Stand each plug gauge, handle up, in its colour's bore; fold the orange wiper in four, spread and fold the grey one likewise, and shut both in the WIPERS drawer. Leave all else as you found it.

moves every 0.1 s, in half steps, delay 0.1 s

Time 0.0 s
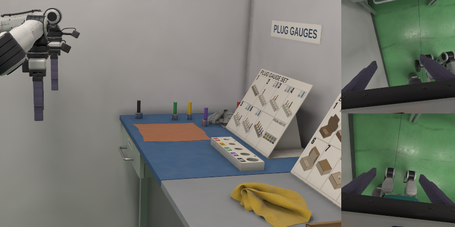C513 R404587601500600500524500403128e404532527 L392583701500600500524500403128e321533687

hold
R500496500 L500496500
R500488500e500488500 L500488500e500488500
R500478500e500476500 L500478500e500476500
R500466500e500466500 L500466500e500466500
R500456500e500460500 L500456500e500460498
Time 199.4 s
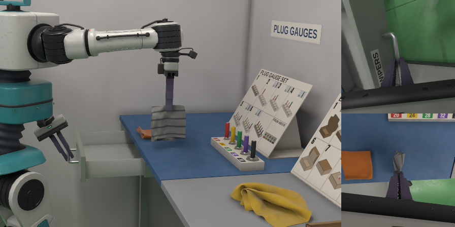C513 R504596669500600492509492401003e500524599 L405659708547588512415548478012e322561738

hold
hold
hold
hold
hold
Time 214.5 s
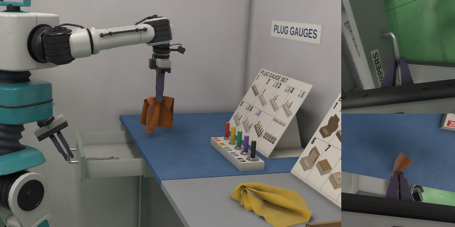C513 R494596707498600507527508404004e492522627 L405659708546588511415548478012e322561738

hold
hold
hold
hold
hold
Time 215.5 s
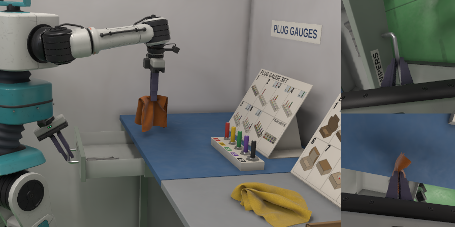C513 R483596715497599511526511404004e489522634 L405659708546588511415548478012e322561738

R395500569512500503500
R392502570512500503500
R394502571512502503500e454500557
R398508574511502505500e445500562
R400516574511500505500e442512559
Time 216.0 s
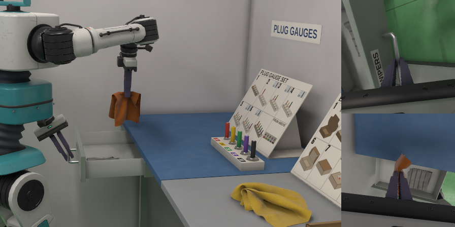C513 R454596734495598520525520405004e477523650 L405659708546588511415548478012e322560738

R404530573512500503500
R413542571510502502500
R432560559508502502500
R451576544508500500500
R476586525506500499500
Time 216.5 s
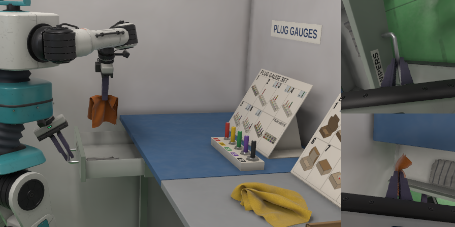C513 R431608751493596526523527407004e459533664 L405659708546588512415548478012e322560738

R493586511
R501570504
R502550500
R500526498
hold
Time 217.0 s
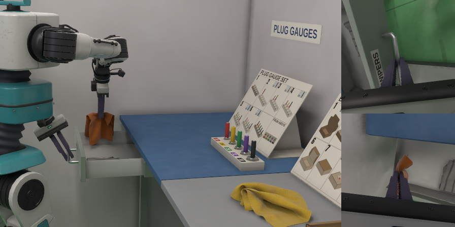C513 R429627754493596528523529407004e454543665 L405659708546588512415548478012e322560738

hold
hold
hold
hold
hold
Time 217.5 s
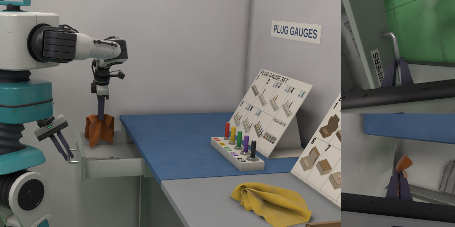C513 R429627754493596528523529407004e455543665 L405659708546588512415548478012e322560738

hold
R502518490
R507538477
R511542459
R514536446
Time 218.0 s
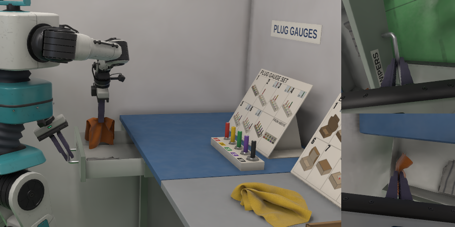C513 R430632751493596529523529407004e459545662 L405659708546588512415548478012e322560738

R513538439
R513544443
R511548449
R510550453
R510552457
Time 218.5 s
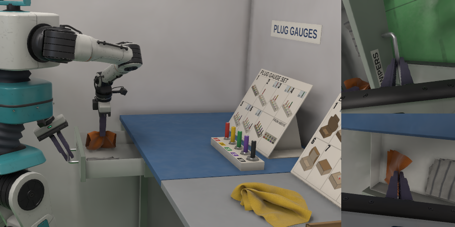C513 R434644736493596529523529407004e470548655 L405659708546588511415548478012e322560738

R509550459
R508544463
R506534473
R505520485
hold
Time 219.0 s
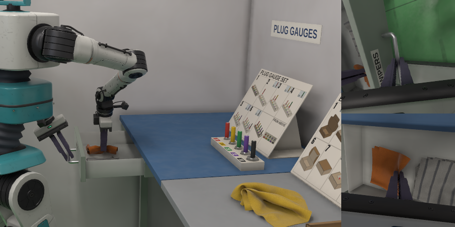C513 R436656726493596528523529407004e473553651 L405659708546588511415548478012e322560738

hold
R498498500
hold
R500500500500500500532
hold
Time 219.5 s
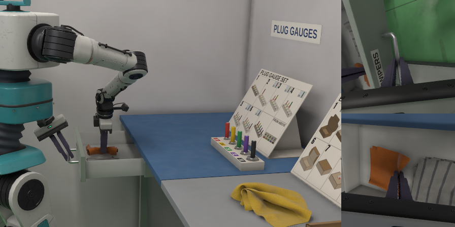C513 R436656726493596528523529407004e473552651 L405659708546588511415548478012e322560738

hold
hold
hold
hold
R502492492
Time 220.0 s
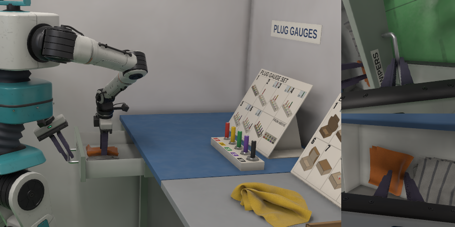C513 R436656726493596528523529407036e473553651 L405659708546588511415548478012e322560738

R505482479
R507458477e528464484
R505428487e527446488
R500404498e523436491
R498392502e519436490
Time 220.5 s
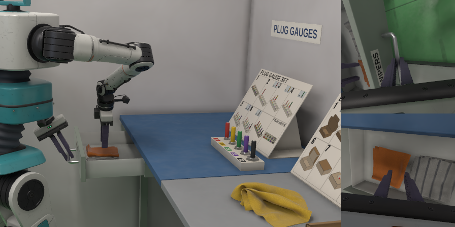C513 R437641723493595529523530407036e479542648 L405659708546588511415548478012e322560738

R500386502e517434487
R502386500e513434487
R509390486496504499500e515438481
R522398464494510499500e522436464
R536418440490514500500
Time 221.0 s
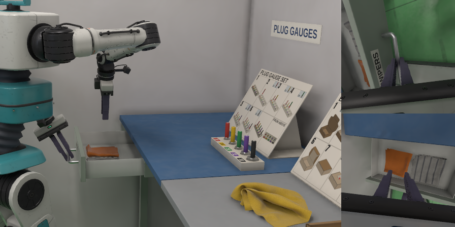C513 R440611719495596527520528406036e484524642 L405659708546588511415548478012e322560738

R551442419484518498500
R558460406482522498500
R561470401482524498500
R561474399482524500500
R561474399482524500500e526482422
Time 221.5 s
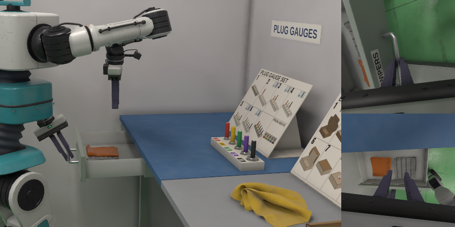C513 R455599695500599514501514401036e493515623 L405659708546588511415548478012e322560738

R558474404482522500500e518480426
R552476413484520500500
R542482430485518501500
R532488448487512501500
R519494469492508500500
